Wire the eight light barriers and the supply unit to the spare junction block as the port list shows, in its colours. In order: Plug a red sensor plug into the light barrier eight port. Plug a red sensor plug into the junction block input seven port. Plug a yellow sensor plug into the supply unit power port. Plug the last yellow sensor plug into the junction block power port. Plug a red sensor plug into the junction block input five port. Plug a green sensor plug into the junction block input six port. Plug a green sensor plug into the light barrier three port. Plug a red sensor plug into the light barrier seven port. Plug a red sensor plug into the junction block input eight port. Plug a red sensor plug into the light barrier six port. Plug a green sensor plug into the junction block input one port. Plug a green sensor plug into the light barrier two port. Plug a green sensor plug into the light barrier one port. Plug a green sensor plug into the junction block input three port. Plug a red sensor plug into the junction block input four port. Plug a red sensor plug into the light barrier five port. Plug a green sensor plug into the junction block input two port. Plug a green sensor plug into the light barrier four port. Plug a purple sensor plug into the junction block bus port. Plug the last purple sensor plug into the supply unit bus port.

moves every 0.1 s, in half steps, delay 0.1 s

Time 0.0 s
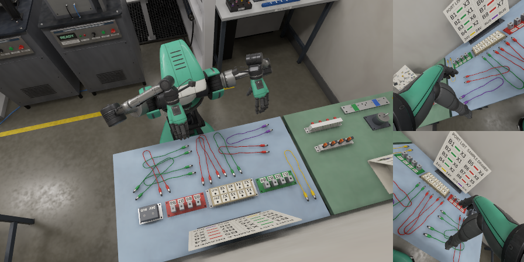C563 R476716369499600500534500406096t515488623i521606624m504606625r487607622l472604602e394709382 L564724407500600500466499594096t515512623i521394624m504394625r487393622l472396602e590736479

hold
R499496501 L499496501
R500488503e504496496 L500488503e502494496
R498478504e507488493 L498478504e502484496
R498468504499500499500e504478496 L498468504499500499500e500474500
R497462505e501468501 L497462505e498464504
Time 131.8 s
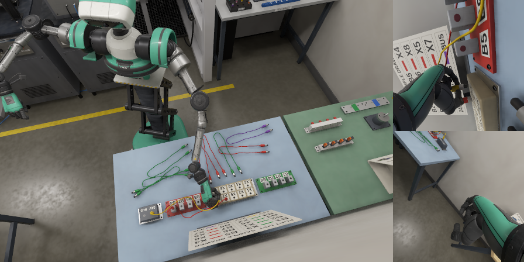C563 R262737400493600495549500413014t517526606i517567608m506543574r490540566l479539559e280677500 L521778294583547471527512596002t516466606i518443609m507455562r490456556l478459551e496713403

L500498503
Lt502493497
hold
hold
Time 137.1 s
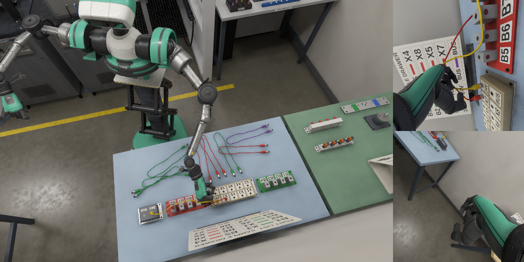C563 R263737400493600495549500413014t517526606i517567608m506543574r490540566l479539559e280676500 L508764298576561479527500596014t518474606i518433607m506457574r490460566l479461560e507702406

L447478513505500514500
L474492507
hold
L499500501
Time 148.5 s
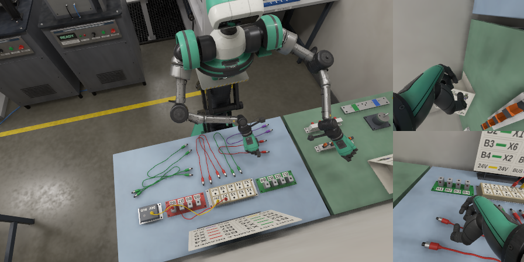C563 R580783367550586502505500400017t517524606i517570608m506543574r490540566l479539560e471730397 L687760354572568512483500599015t517474606i518433607m506457574r490460566l479461560e651702453

R537532502e542508505
R545542503e552510510
R535542503e543512512
R518540502500502500500e528512513
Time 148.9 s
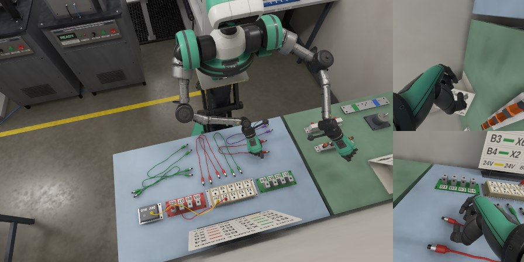C563 R588790367550587503505500400017t517524607i517569608m506543574r490540566l479539560e480732398 L687760354572568512483500599015t518474606i518433607m506457574r490460566l479461560e650702453

R506530500
R500520500
R499510501
hold
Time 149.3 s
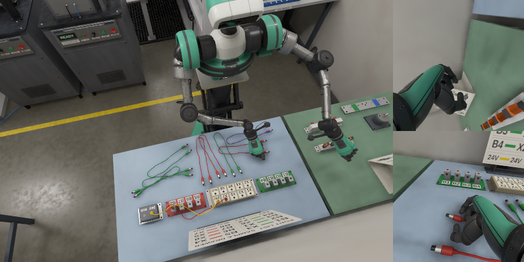C563 R590795368550586502504500400017t517524606i517569607m506543574r490540566l479539560e482733400 L687760354572568512483500599015t517474606i518433607m506457574r490460566l479461560e650702453

Rt499500500
Rt499503500i500498500
R500504500t500505500i501496500
Ri500496500
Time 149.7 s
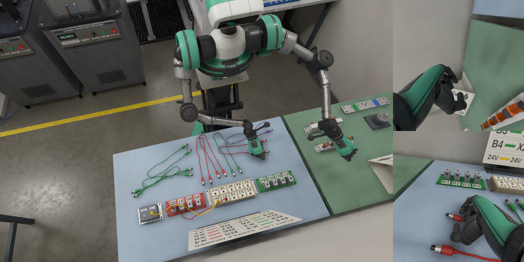C563 R590795368550586502504500400015t518525606i517568607m506543574r490540566l479539560e482733400 L687760354572568512483500599015t517474606i518433607m506457574r490460566l479461560e650702453

Ri500496500
Ri500496501
Rt499502501i500496501
Rt499502500i500496500
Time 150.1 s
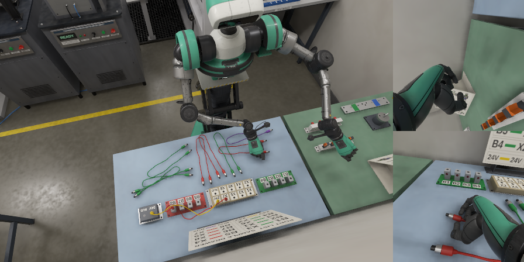C563 R590795367550586502504500400009t518529606i518564607m506543574r490540566l479539560e482733400 L687760354572568512483500599015t518474606i518433607m506457574r490460566l479461560e650702453

Rt500503500i501495500
Rt500503500i501495500
Rt499503500i500495500
Rt500501499i500499499
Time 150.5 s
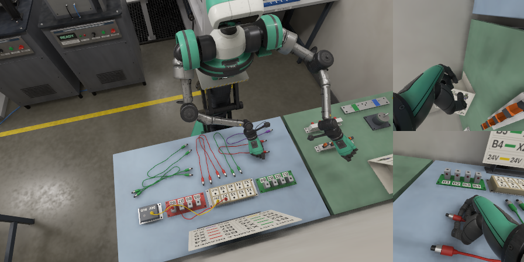C563 R590795368550586502504500400004t518532606i519559608m506543574r490540566l479539560e482733400 L687760354572568512483500599015t517474606i518433607m506457574r490460566l479461560e650702453

Rt500506497i501495497m500500498r500500498l500500498
Rt501511495i502490494m500500497r500500497
Rt501512495i502489494m500500497l500500497
Rt501512495i502488494m500500497r500500497
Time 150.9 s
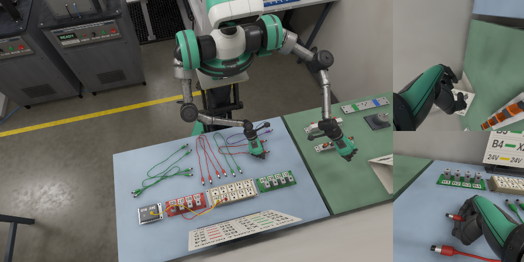C563 R590795367550586502504500400002t518534605i519558607m506543572r490540564l479539558e482733400 L687760354572568512483500599015t517474606i518433607m506457574r490460566l479461560e650702453

Rm500500497r500500497l501500497
Rm500500497r500500497
Rt501512494m500500497r500500497l501501498
Rm500500497r500500497l500500498
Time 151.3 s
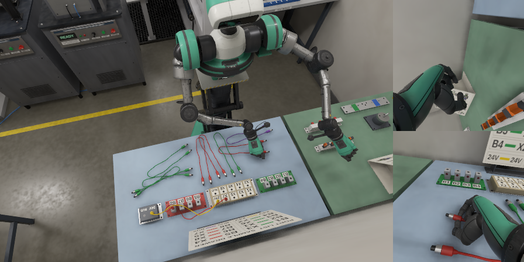C563 R590795368550586502504500400001t518534606i518558607m506543567r490540560l479540554e482733400 L687760354572568512483500599015t517474606i518433607m506457574r490460566l479461560e650702453

hold
Rm500500497r500501498l500500498
hold
R499502501
R499498501m500501499r499501499l500501499
R499494501
R500482500t501510495i502489495m500501499r499501499
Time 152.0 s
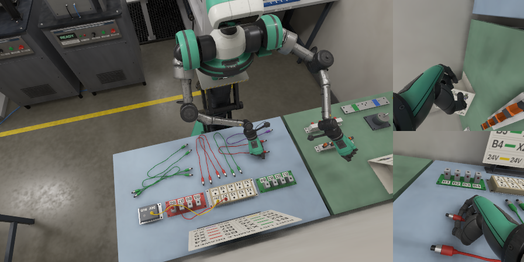C563 R589795368550587502504500400002t518534606i519558607m506544564r490541557l479541552e481733400 L687760354572568512483500599015t517474606i518433607m506457574r490460566l479461560e650702453

R500470500t500506498i501493497m500501499r500501499l500501499
R500458500t500504498i501494497
R500452500i501494497r500501499
R500456500e494484484
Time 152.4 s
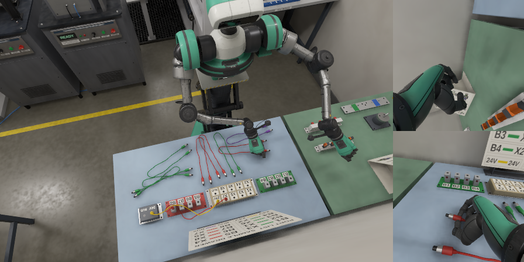C563 R590788368550586502504500400003t518534606i518558608m506545562r490542556l478542551e480731398 L687760354572568512483500599015t517474606i518433607m506457574r490460566l479461560e650702453

R500468500
R500484500
hold
hold
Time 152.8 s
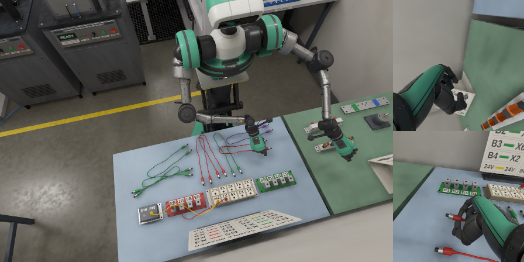C563 R589783368550587502504500400003t518534606i518558608m506545562r490543556l478542551e479730397 L687760354572568512483500599015t517474606i518433607m506457574r490460566l479461560e650702453

R492488500500496503500
R482476498500492508500
R468454494498486515500
R454434493497482521500
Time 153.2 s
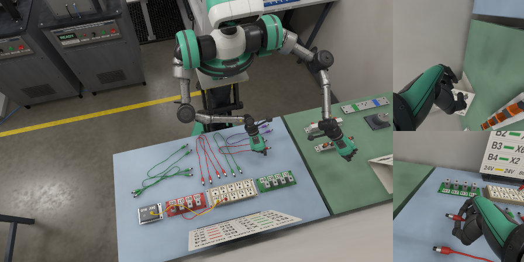C563 R587780367546588503508500400003t518534606i518558608m506545562r490543556l478542551e476727394 L687760354572568512483500599015t517474606i518433607m506457574r490460566l479461560e650702453

R442416493496476525500t500505498i501493497e456440459
R437404492494474529500t501507497i502492495e454428458
R438394491493472531500t501508496i502490494e460424461
R442390493493470531500t501509496i502489494e465424467
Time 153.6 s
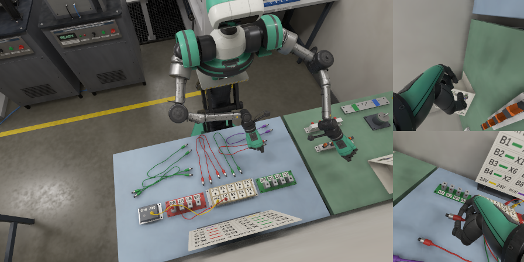C563 R574763366529596506524499403003t518534606i519558608m506545562r490543556l478542551e467714386 L687760354572568512483500599015t517474606i518433607m506457574r490460566l479461560e650702453

R446390494491470532500t501511495i502488494
R449386494488470532500t501512494i503488493
R456384496487470530500
R459382496487470530500e492424483
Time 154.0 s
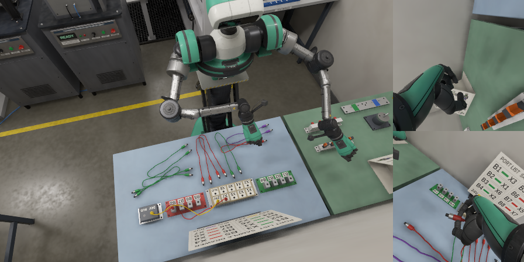C563 R563740364507600502544498410002t518534606i524557608m506545562r490543556l478542551e462699381 L687760354572568512483500599015t517474606i518433607m506457574r490460566l479461560e650702453

R465382497486472529500e497422484
R468380497483472529500e501426489
R475378499481472527500t505512493i494490494e503428492
R477376499480470526500e506428495
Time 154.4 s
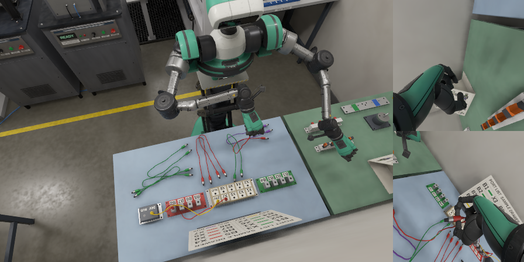C563 R555716363488599490561499421001t515534606i527555607m506545562r490543556l478542551e462684379 L687760354572568512483500599015t517474606i518433607m506457574r490460566l479461560e650701453

R482378500479472524500e509430498
R484378501477472523500t506508495i494492495e510432502 Le500502503
R487374501476472521500t505505497i493495497e508428506
R489378502475472520500
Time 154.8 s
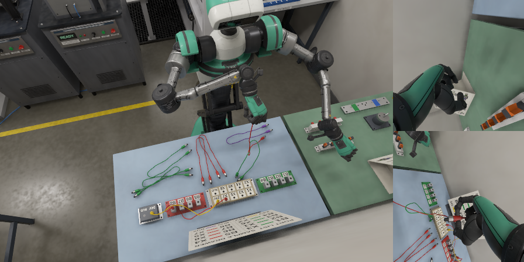C563 R551690361476593471576499435002t517534606i525557608m506545562r490543556l478542551e463669379 L687760354572568512483500599015t517474606i518433607m506457574r490460566l479461560e650702453

R491378502473472518500i497494497
R493380501473472518500t501505497i499494497
R496392501475474514500
R499408501478478512500t500506497
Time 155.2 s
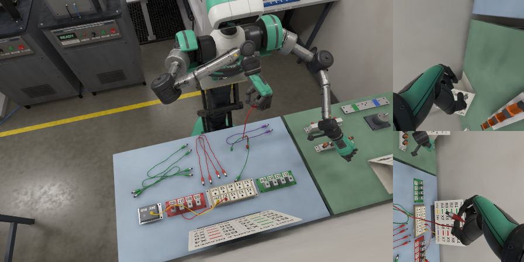C563 R549665361472582449588500452003t520533606i518558608m506545562r490543556l478542551e465658382 L687760354572568512483500599015t517474606i518433607m506457574r490460566l479461560e650702453

R499432501484484509500
R499456499490490507500t500508496i501493496
R499478499t500509496i502492496
Rt500510495i502490495
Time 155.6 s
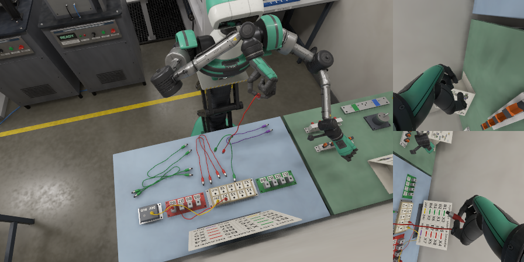C563 R549652360474574439592501461003t520533606i518558608m506545562r490543556l478542551e466653383 L687760354572568512483500599015t517474606i518433607m506457574r490460566l479461560e650702453

R500500500499500499500t500512494i502489494
Rt500513493i502488493
hold
hold
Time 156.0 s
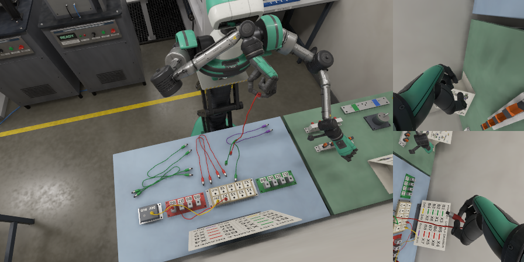C563 R549652360474574438592500462002t520534606i519558608m506545562r490543556l478542551e466654383 L687760354572568512483500599015t517474606i518433607m506457574r490460566l479461560e650702453

hold
hold
hold
hold
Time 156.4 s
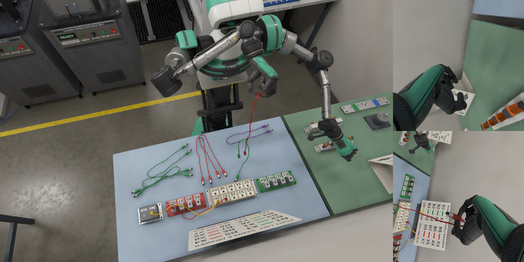C563 R549652360474574438592500461002t520534606i519558608m506545562r490543556l478542551e466654383 L687760354572568512483500599015t517474606i518433607m506457574r490460566l479461560e650702453

hold
hold
hold
hold
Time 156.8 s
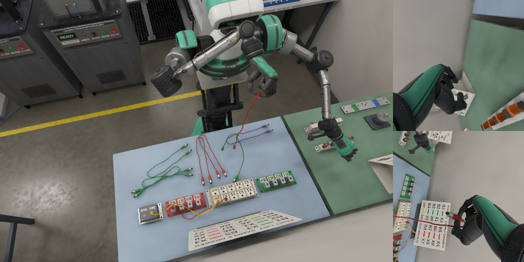C563 R549652360474574438592500461002t520534606i519558608m506545562r490543556l478542551e466654383 L687760354572568512483500599015t518474606i518433607m506457574r490460566l479461560e650702453

hold
hold
hold
hold
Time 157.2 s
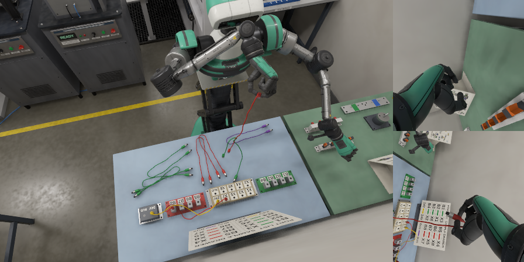C563 R549652360474574438592500461002t520534606i519558608m506545562r490543556l478542551e466654383 L687760354572568512483500599015t517474606i518433607m506457574r490460566l479461560e650702453

hold
hold
hold
hold
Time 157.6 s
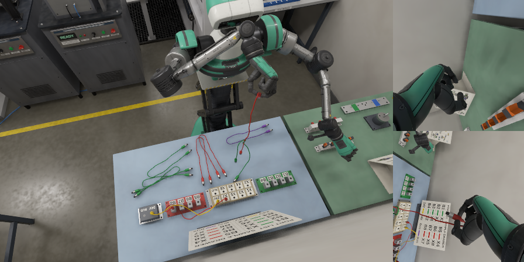C563 R549652360474574438592500461002t520534606i519558608m506545562r490543556l478542551e466654383 L687760354572568512483500599015t517474606i518433607m506457574r490460566l479461560e650702453

hold
hold
hold
hold
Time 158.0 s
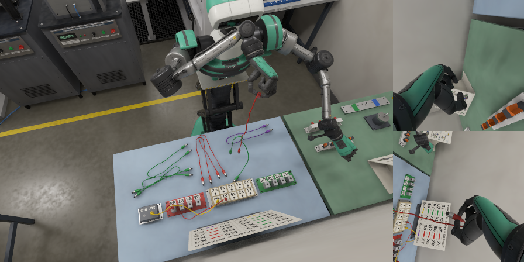C563 R549652360474574438592500461002t520534606i519558608m506545562r490543556l478542551e466654383 L687760354572568512483500599015t517474606i518433607m506457574r490460566l479461560e650702453

hold
hold
hold
hold
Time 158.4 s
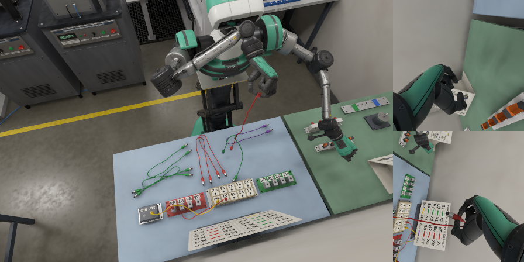C563 R549652360474574438592500461002t520534606i519558608m506545562r490543556l478542551e466654383 L687760354572568512483500599015t517474606i518433607m506457574r490460566l479461560e650702453

hold
Rt500512494
hold
hold
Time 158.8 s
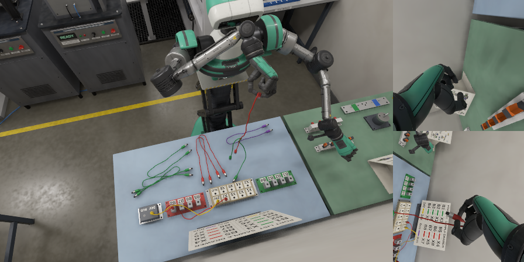C563 R549652360474574438592500461002t519534606i519558608m506545562r490543556l478542551e466654383 L687760354572568512483500599015t518474606i518433607m506457574r490460566l479461560e650702453

hold
hold
hold
hold
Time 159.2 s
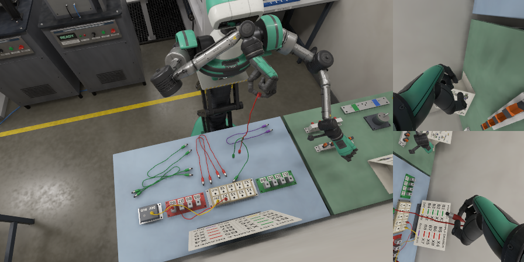C563 R549652360474574438592500461002t519534606i519558608m506545562r490543556l478542551e466654383 L687760354572568512483500599015t518474606i518433607m506457574r490460566l479461560e650702453

hold
hold
hold
hold
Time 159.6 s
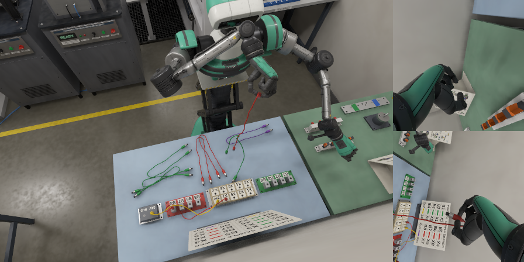C563 R549652360474574438592500461002t519534606i519558608m506545562r490543556l478542551e466654383 L687760354572568512483500599015t517474606i518433607m506457574r490460566l479461560e650702453

hold
hold
hold
hold
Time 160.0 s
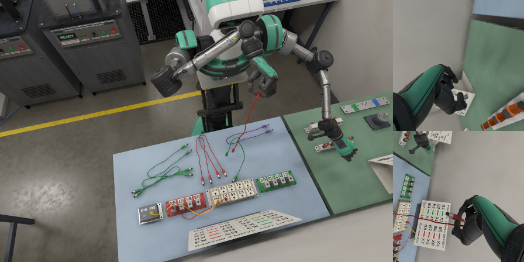C563 R549652360474574438592500461002t519534606i519558608m506545562r490543556l478542551e466654383 L687760354572568512483500599015t517474606i518433607m506457574r490460566l479461560e650702453

hold
hold
hold
hold
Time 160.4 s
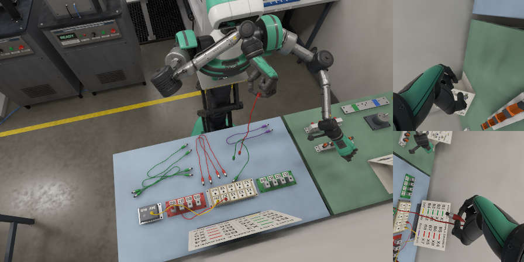C563 R549652360474574438592500461002t519534606i519558608m506545562r490543556l478542551e466654383 L687760354572568512483500599015t518474606i518433607m506457574r490460566l479461560e650702453

hold
hold
hold
hold
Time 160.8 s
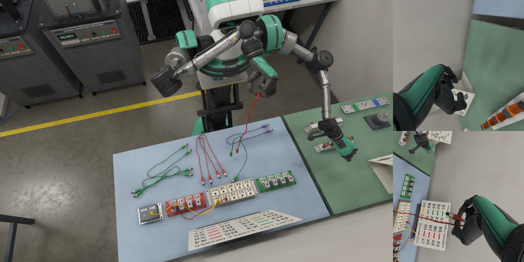C563 R549652360474574438592500461002t519534606i519558608m506545562r490543556l478542551e466654383 L687760354572568512483500599015t517474606i518433607m506457574r490460566l479461560e650702453

hold
hold
hold
hold
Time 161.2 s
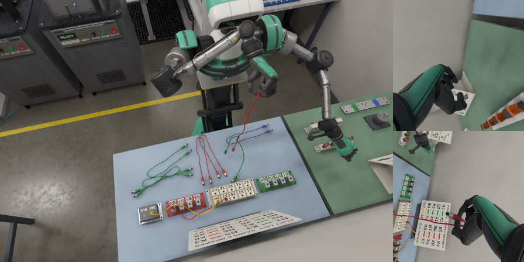C563 R549652360474574438592500461002t519534606i519558608m506545562r490543556l478542551e466654383 L687760354572568512483500599015t518474606i518433607m506457574r490460566l479461560e650702453

hold
hold
hold
hold
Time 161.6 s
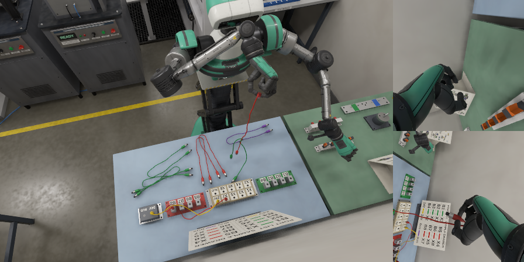C563 R549652360474574438592500461002t519534606i519558608m506545562r490543556l478542551e466654383 L687760354572568512483500599015t517474606i518433607m506457574r490460566l479461560e650702453

Rt500511495i502487492
hold
hold
hold
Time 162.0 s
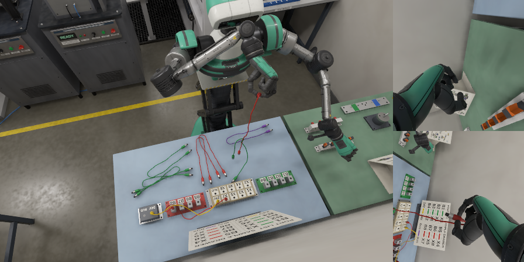C563 R549652360474574438592500461002t518534606i521557608m506545562r490543556l478542551e466654383 L687760354572568512483500599015t518474606i518433607m506457574r490460566l479461560e650702453

hold
hold
Rt502512494
hold
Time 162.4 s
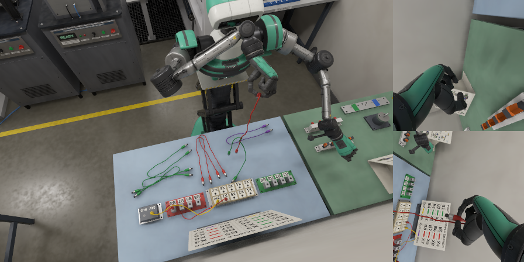C563 R549652360474574438592500461002t517534606i521557608m506545562r490543556l478542551e466654383 L687760354572568512483500599015t517474606i518433607m506457574r490460566l479461560e650702453

hold
hold
hold
hold
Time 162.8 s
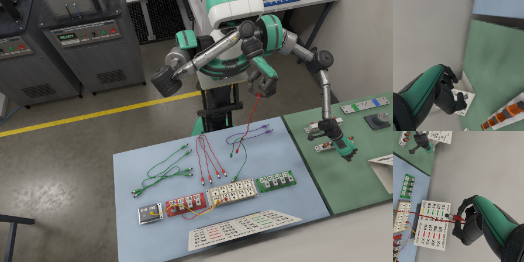C563 R549652360474574438592500461002t517534606i521557608m506545562r490543556l478542551e466654383 L687760354572568512483500599015t517474606i518433607m506457574r490460566l479461560e650702453

Rt503512494
hold
hold
hold
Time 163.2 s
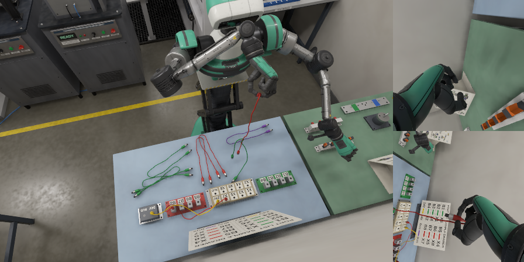C563 R549652360474574438592500461002t518534606i521557608m506545562r490543556l478542551e466654383 L687760354572568512483500599015t517474606i518433607m506457574r490460566l479461560e650702453

hold
hold
hold
hold
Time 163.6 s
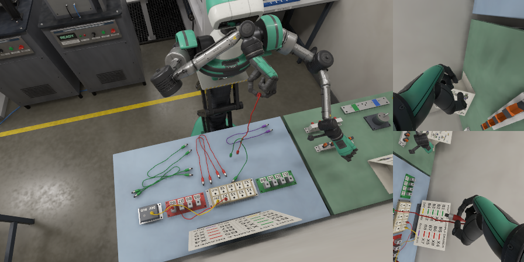C563 R549652360474574438592500461002t518534606i521557608m506545562r490543556l478542551e466654383 L687760354572568512483500599015t517474606i518433607m506457574r490460566l479461560e650702453

hold
hold
hold
Rt503512493
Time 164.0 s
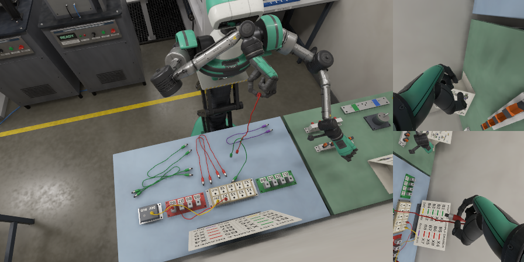C563 R549652360474574438592500461002t518534606i521557608m506545562r490543556l478542551e466654383 L687760354572568512483500599015t517474606i518433607m506457574r490460566l479461560e650702453

hold
hold
hold
hold
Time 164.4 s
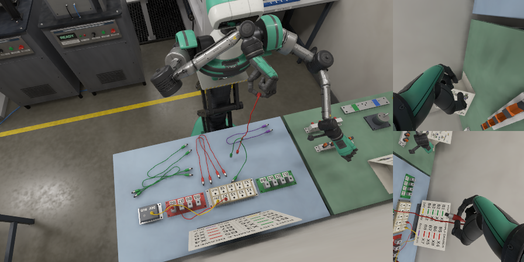C563 R549652360474574438592500461002t519534606i521557608m506545562r490543556l478542551e466654383 L687760354572568512483500599015t517474606i518433607m506457574r490460566l479461560e650702453

hold
hold
hold
hold
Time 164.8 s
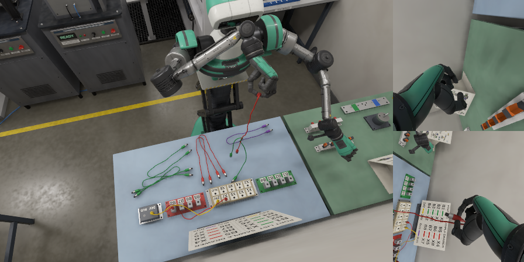C563 R549652360474574438592500461002t519534606i521557608m506545562r490543556l478542551e466654383 L687760354572568512483500599015t517474606i518433607m506457574r490460566l479461560e650702453

hold
hold
hold
Rt503512494
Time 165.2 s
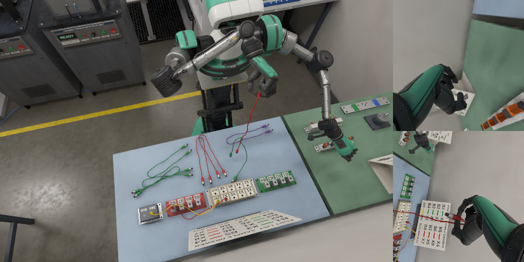C563 R549652360474574438592500461002t519534606i521557608m506545562r490543556l478542551e466654383 L687760354572568512483500599015t518474606i518433607m506457574r490460566l479461560e650702453

hold
hold
hold
hold
